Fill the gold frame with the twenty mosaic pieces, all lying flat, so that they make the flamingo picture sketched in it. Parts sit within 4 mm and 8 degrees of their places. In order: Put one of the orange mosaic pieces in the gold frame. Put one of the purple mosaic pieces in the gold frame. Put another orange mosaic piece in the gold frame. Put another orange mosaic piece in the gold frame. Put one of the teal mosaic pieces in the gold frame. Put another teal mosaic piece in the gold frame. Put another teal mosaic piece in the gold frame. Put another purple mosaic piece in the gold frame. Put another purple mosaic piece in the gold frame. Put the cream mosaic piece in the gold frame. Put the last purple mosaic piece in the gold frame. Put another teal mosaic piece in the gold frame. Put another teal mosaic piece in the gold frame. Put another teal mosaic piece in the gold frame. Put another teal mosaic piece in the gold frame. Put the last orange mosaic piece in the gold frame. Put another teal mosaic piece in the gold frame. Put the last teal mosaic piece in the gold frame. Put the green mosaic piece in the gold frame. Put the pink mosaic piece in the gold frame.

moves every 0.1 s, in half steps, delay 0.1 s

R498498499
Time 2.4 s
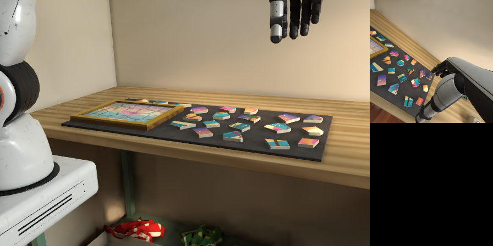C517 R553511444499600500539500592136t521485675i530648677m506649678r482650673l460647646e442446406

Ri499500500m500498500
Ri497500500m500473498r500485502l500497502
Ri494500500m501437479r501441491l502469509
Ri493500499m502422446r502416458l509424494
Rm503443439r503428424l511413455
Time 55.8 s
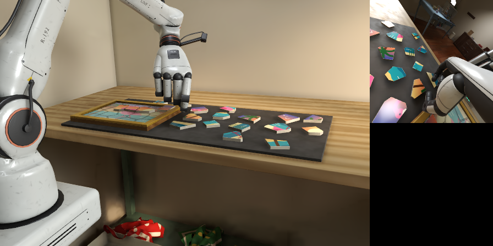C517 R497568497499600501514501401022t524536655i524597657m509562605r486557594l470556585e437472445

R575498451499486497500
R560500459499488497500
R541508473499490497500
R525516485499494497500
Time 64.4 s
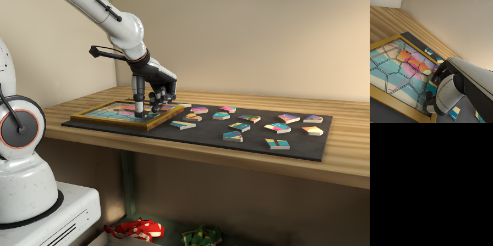C517 R471573501499600501542500591020t524537655i524596657m509562603r486558590l469556580e406459397

Rr500500503l500500502
R501498498l500500503
R501490498
R501482498
R509480495500502500500l501499501
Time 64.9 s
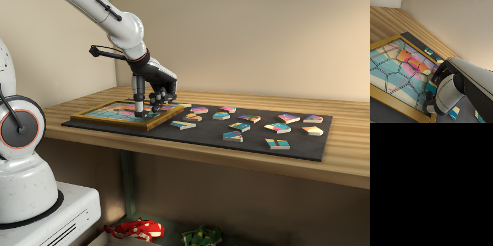C517 R471572500500600501542500591020t524537655i524596657m509562605r486557594l469556584e406459396

R521482492500504500500t499497500i499502500
R542488484500506500500t499495500i499505500
R564496476500508500500
R582500469499512502500
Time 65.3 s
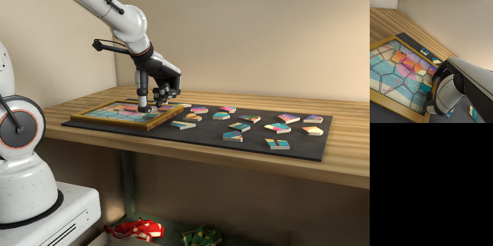C517 R476568499500600501545499589024t524535655i524598657m509562605r486557594l470555585e405459396

R595500466498514499500
R601500463498514499500
R602500461499514497500
R601500463499514497500
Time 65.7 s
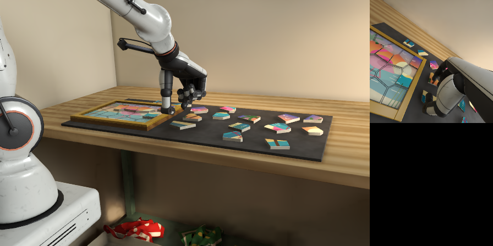C517 R496568491498600501553500585027t523533655i523601657m509562605r486557594l470555585e411458403

R600500464499514497500
R601500463499516497500
R599498462499516497500
R586498467497512497500
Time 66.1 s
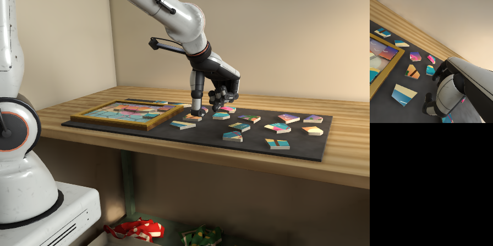C517 R518568483498600501562500579027t523533655i523601657m509562605r486557594l470555585e421459409

R572500473497510497500
R548508482499508497500
R528516491
R511512496499502497500
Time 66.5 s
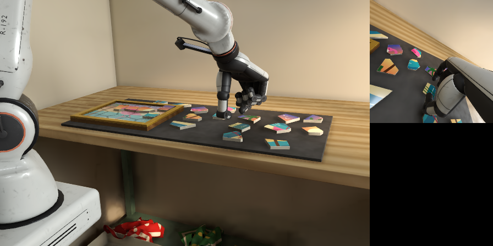C517 R533569477498600500568501574027t523533655i523601657m509562605r486557594l470555585e430460412

hold
hold
hold
R500506500
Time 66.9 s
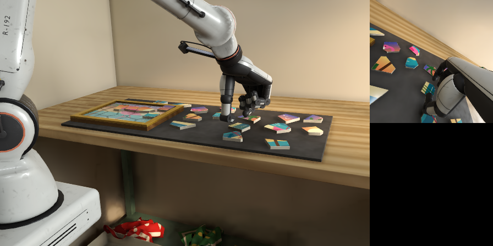C517 R535571477499600500568501573027t523533655i523601657m509562605r486557594l470555585e431461413

R500514500501500498500
R500518500
R498518499
R498516499
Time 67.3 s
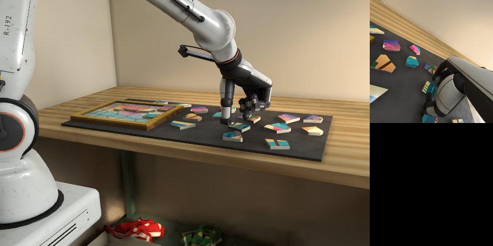C517 R535573477500600500568500573027t523533655i523601657m509562605r486557594l470555585e432461413

R500510500
hold
R498500499
Rt501506500i501497500
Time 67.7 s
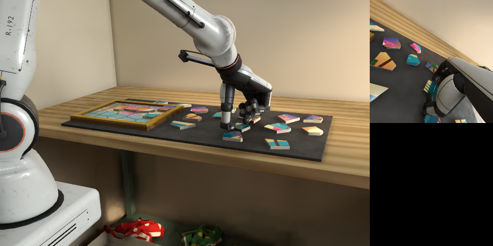C517 R535576477500600500568500573027t523533655i523601657m509562605r486557594l470555585e433461414

Rt501508500i501495500
hold
Ri500495500
Rt500501499i500497499r500500499l500500499
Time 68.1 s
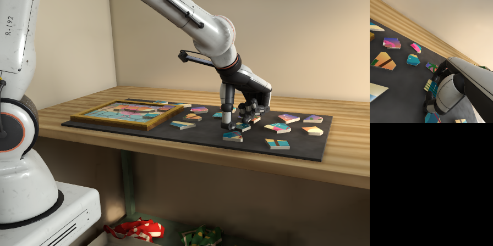C517 R535576477500600500568500573021t524538655i524599657m509562605r486557594l470555585e433461414

Rt500504497i501494497m500500496r500500496l500501497
Rt500507496i501492496l501501496
Rm500500495r500500496l501501496
Rt501509497i501492497m500500495r500500496l501501496
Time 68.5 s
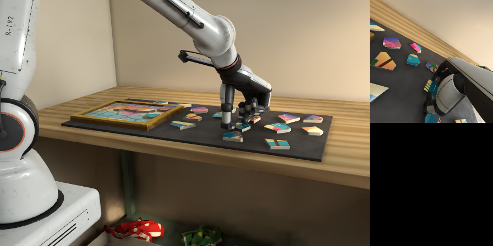C517 R535576477500600500568500573022t524536655i524597656m509562601r486557590l470556581e433461414

Rr500500496
Rm500500496r500501496l501501497
R500496500m500500496r500501496l500501497
R500482500
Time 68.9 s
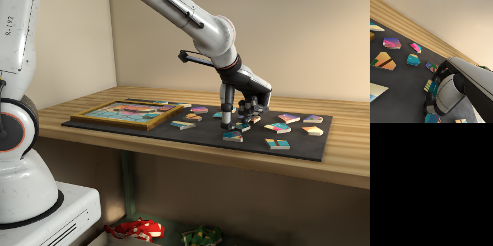C517 R535576477500600500568500573022t524536655i524597656m509562596r486558586l470557577e433461414

R498468499500498500500m500500496r500501496l500501497
R491462500500494500500m500501496l500501497
R479468502500486500500
R465480504500472500500m500502498r499502498l500501498
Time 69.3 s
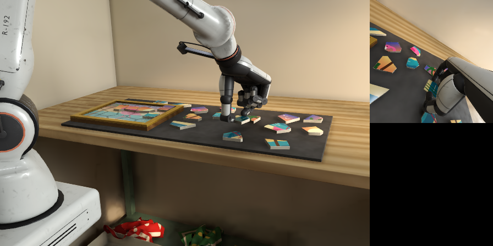C517 R534570477500600500566500575022t524536655i524597656m509562591r486559581l469559573e431460413

R450494508500458500500
R433500511500446500500
R422500513499438502500
R419500514501434503500
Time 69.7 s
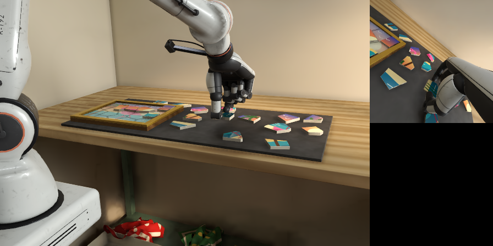C517 R522568479502600500537500593023t524536655i524597656m509564590r486560580l469560572e428460411

R419500514501432503500
R416500515500432504500
R416500515500432504500
R416500515498432504500
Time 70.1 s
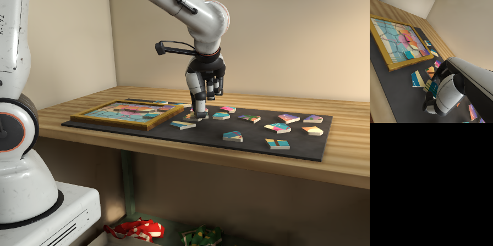C517 R504568482502600500487500599023t524536655i524597656m509564590r486560580l469560572e428460411

R419500514498434504500
R419500514498432505500
R419498514498432505500
R418496515500434504500
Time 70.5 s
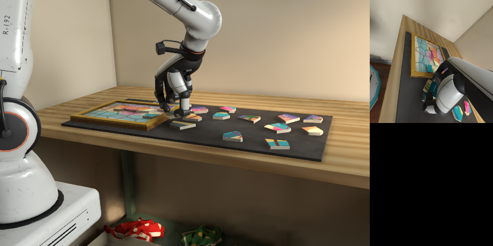C517 R487568485502600500440501580023t524536655i524597656m509564590r486560580l469560572e429460414

R419498514498434504500
R427500511498442504500
R440500510498452504500
R457504507498466504500
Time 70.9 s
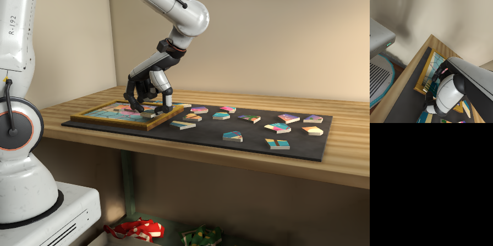C517 R471568488501600501411501545023t524536655i524597656m509564590r486560580l469560572e429461418

R474506504498480504500
R488506501498490504500
hold
hold
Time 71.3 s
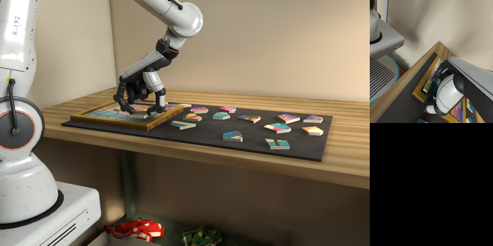C517 R466569489500600500405500533023t524536655i524597656m509564590r486560580l469560572e430461420

hold
R501502498
R500506500
R500510500
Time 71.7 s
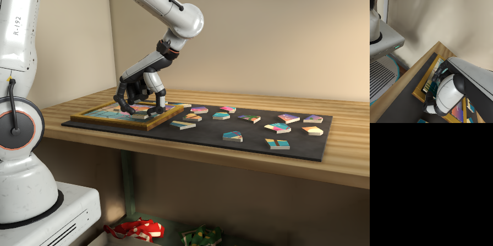C517 R466569489500600500406500533023t524536655i524597656m509564590r486560580l469560572e430461421

R498512499
R499510497
R499506497t500507498i501494498m500500499r500501499
Rt500502499i500498499m500500499
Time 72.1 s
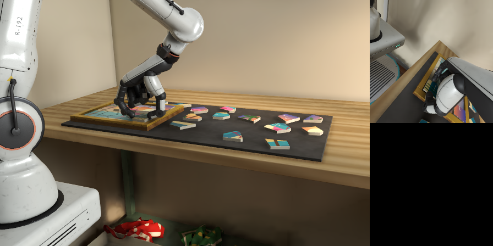C517 R466572489500600499406500533023t524536655i524597656m509564590r486560580l469560572e431462421

R500500500t500499500i500501500m500500501r500499500
Rt500498500i500502500m500500501r500499500
Rt500497500i500503500
Ri500502500m500499504r500499502l501498503
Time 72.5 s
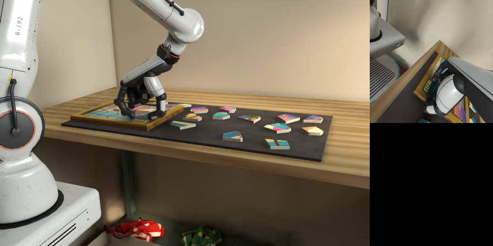C517 R466572489500600500406500533025t524535655i524599656m509564590r486560580l469560572e431462421

Rm500498509r500498509l500498505
Rm500498511l501497508
Rm500499510r500499505l501498507
Rm500500506r500500503l500500504
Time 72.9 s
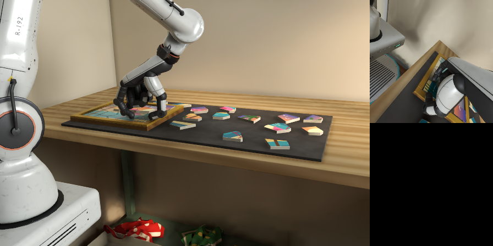C517 R466572489500600500406500533026t524533655i524600656m509562600r486558588l469557579e431462421

Rt499500500m500500504r500500503l500500502
Rl500500503
R499490497r500500503l501499503
R501482498r500500503
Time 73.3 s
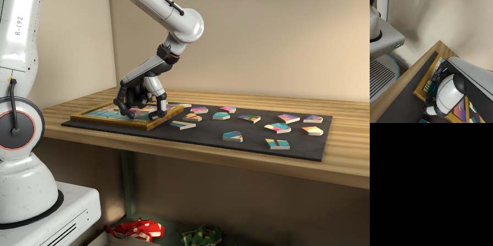C517 R466572489500600499406500533026t523533655i524600656m509561605r486558591l469556583e431462421

R508480502500502500500
R520484505500506500500t499498501i499502501
R539490511500514500500t499498502i499502502
R559498516500522500500t500498502
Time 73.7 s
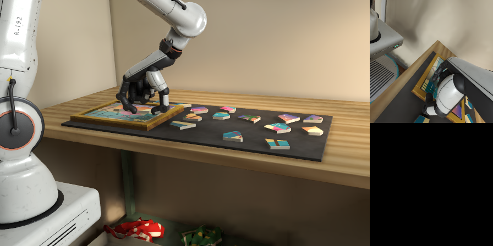C517 R469568490500600500407500536028t523532655i523601657m509561605r486557593l470556584e431462421

R576500522500526500500t500499501
R588500525501530498500
R593498527501532498500
R593498527501534498500
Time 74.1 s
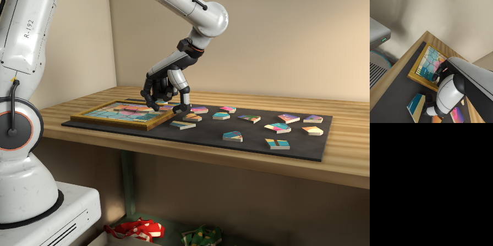C517 R484568494499600499414500552030t523531656i523602658m509561605r486557593l470556584e439465425

R593498527502534496500
R594498525502534496500
R594498525502532496500
R591498526503532497500
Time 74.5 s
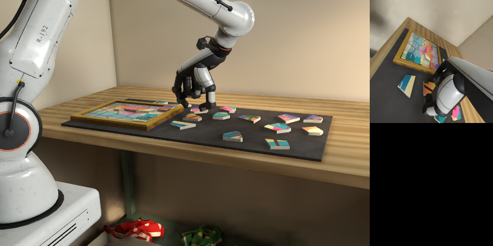C517 R507568501499600499432500574030t523531656i523602658m509561605r486557593l470556584e450470428

R580498523502528496500
R566500519502524496500
R546506515502516496500
R525512507502510496500
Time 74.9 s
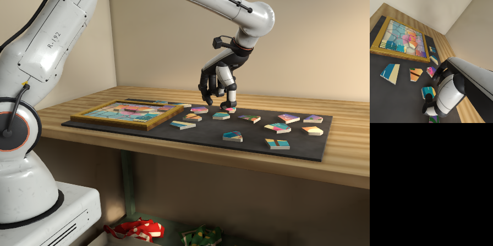C517 R523569505498600499448500585030t523531656i523602658m509561605r486557593l470556584e459476431

R510508502
hold
R498496499
hold
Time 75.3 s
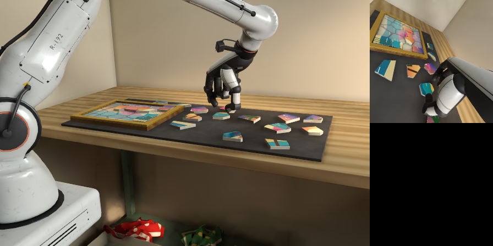C517 R526570506499600499451500587030t523531656i523602658m509561605r486557593l470556584e461477432

R498500499
R498506499
R498514499
R498518499
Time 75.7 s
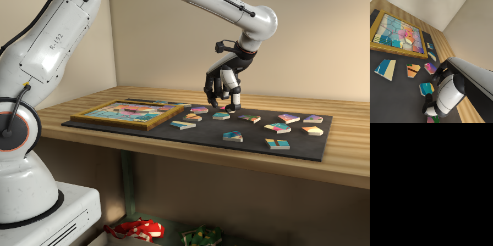C517 R526571506500600499450500587030t523531656i523602658m509561605r486557593l470556584e461477432

R498518499
R498514499
R498510499
hold
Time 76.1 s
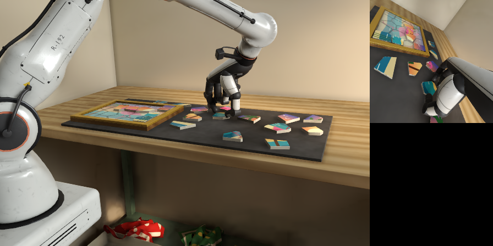C517 R526575506500600499450500587030t523531656i523602658m509561605r486557593l470556584e462478432

hold
Rt501503498i501497498
Rt501505498i501495498
hold
Ri500496500
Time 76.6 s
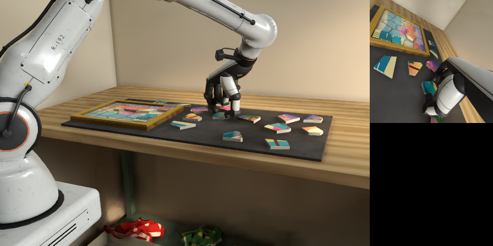C517 R526576506500600499450500587026t524533655i524600657m509561605r486557593l470556584e462478432

Ri500499500
Rt501505499i501496499m500500498r500500498l500500499
Rt501509497i501493497m500500495r500500496l501500496
Rt501510497i502492497r500500496l501501496
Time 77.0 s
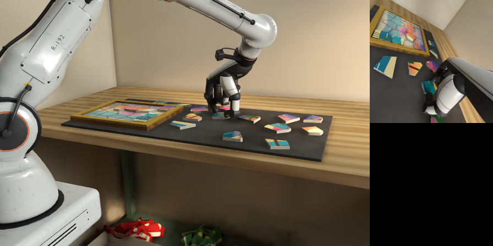C517 R526576506500600500450500587024t524534655i524598657m509562605r486557593l470556584e462478432

Ri501491497m500500495r500500496l501501496
Rm500500496r500500496l501501496
Rm500500496r500500496
Rm500500496r500501496l500501497
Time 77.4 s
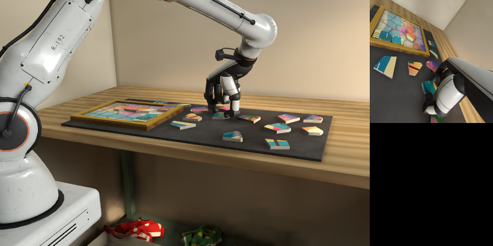C517 R526576506500600500450500587024t524535655i524598657m509562598r486557588l470557579e462478432

Rm500500496r499501496l500501497
R499496497m500500496r499501496l500501497
R499484497m500500496r499501496l500501497
R496468498
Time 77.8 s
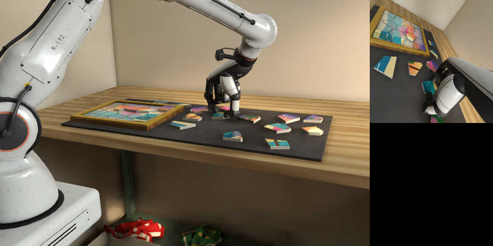C517 R526576506500600499450500587024t524535655i524598657m509562593r486558583l470558575e462478432

R487462500501502498500m500501497r500502498l500501498
R472466503
R448480503500502500500m500502498r500502499
R427492506500504500500
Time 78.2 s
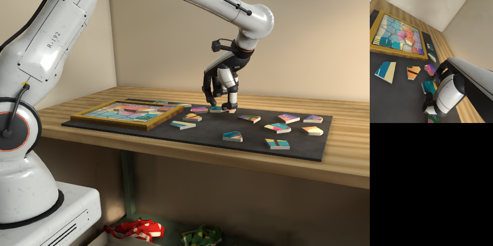C517 R523569507500600500451500587024t524535655i524598657m509563590r486560580l469559572e458475431

R402496508500504500500
R386496509500506500500
R382498508500506500500
R382498508501506503500
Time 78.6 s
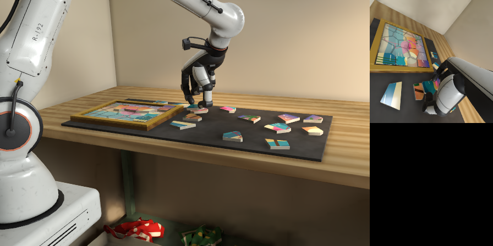C517 R503568509501600500454501589025t524535655i524598657m509564589r486561580l469559572e444467427

R381498509501506503500
R381496509501506503500
R379496509500506500500
R384496508500506500500
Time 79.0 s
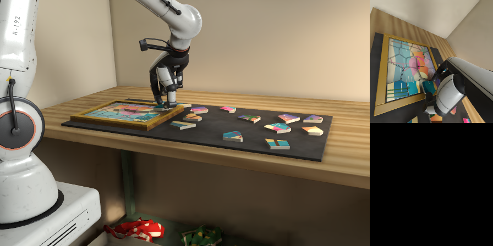C517 R478568511500600500459501591025t524535655i524598657m509564589r486561580l469559572e428461419

R381494509501506503500
R384494508501506503500
R397496508
R416498506501504503500
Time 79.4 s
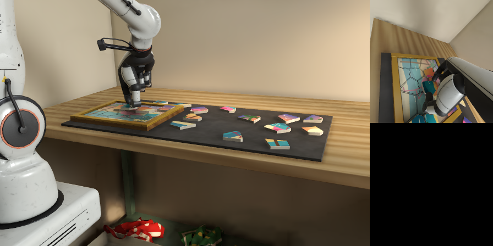C517 R452568513501600499463501593025t524535655i524598657m509564589r486561580l469559572e415458409

R443500505
R466504502
R487504500
hold
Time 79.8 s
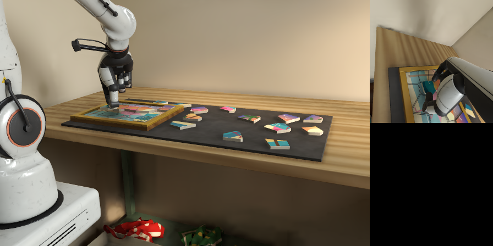C517 R438568515501600499465501594025t524535655i524598657m509564589r486561580l469559572e412458404

R500498500502500501500
hold
R501498498
hold
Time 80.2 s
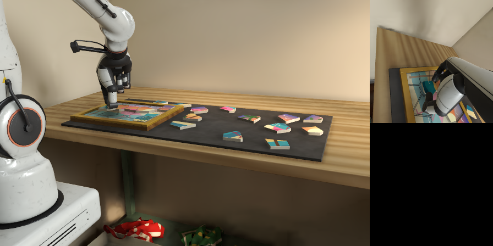C517 R438569515500600500465500594025t524535655i524598657m509564589r486561580l469559572e412458403

hold
hold
R503500499
hold
hold
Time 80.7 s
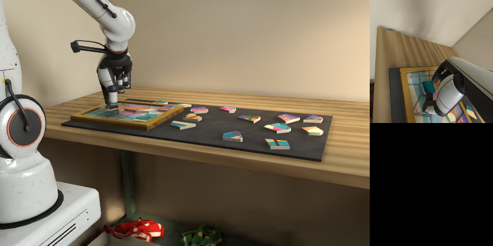C517 R438569515500600500465500594025t524535655i524598657m509564589r486561580l469559572e412458403

R500498500
hold
R500502500499502502500
R500506500
R503510499499502502500
R501514498499502502500
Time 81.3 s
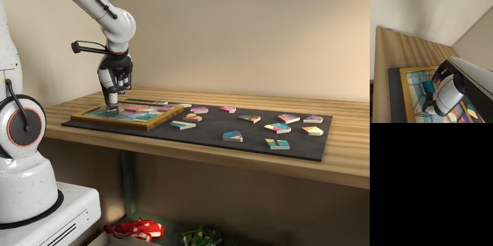C517 R438570515499600499466500594025t524535655i524598657m509564589r486561580l469559572e412458404

R501514498
R500510500
Rt500505499i501495499
Rt500501500i500499500
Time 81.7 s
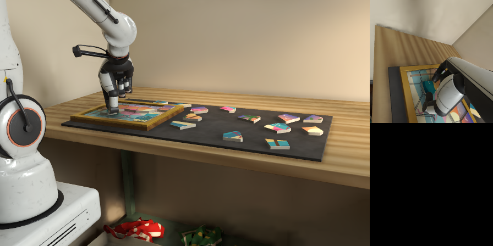C517 R438572515498600499467501594025t524535655i524598657m509564589r486561580l469559572e413458406

R501500498t500499500i500501500
Rt500498500i500502500
Rt500497500i500503500
Rt500498500m500499503r500499502l500499502
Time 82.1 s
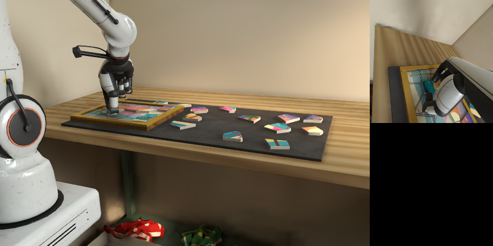C517 R438573515498600499467501594027t524533655i524599657m509564589r486561580l469559572e413458406

Rm500498509r500499505l501498505
Rt500500499i500500499m500497511r500498505l501496506
Rm500498510r500498509l501498507
Rm500500508
